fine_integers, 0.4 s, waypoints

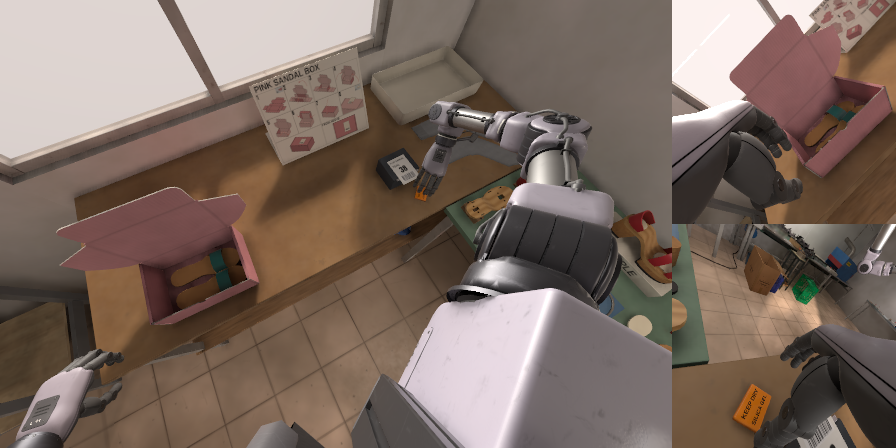R 164 -622 914, -1 5 -100, -25 97 5, 88, tips 15 -5 124, 25 98 126, 5 98 126, -15 99 122, -38 94 107. L 509 297 1100, 15 -4 -99, -75 65 -14, 36, tips 15 -21 124, 23 -73 125, 5 -73 125, -13 -73 122, -34 -73 110. Base. Camera 191 -47 1676, 20 -30 -93, -83 -56 0
16362,-62205,91415,3919,-31126,-811,8826,1542,-527,12428,2517,9796,12581,500,9803,12558,-1545,9902,12205,-3802,9427,10703,50940,29683,110003,-12674,27447,-1497,3632,1537,-2133,12408,2281,-7274,12505,500,-7254,12501,-1309,-7290,12174,-3359,-7342,10957,0,0,0

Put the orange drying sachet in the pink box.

16257,-62042,87986,3617,-31165,-806,7940,1545,16,12431,2517,9396,12581,500,9403,12557,-1545,9502,12205,-3684,8795,10937,50927,29716,110010,-12674,27448,-1492,3608,1504,-2215,12436,2305,-7198,12503,500,-7218,12534,-1341,-7243,12176,-3321,-7335,10956,12,-17,2
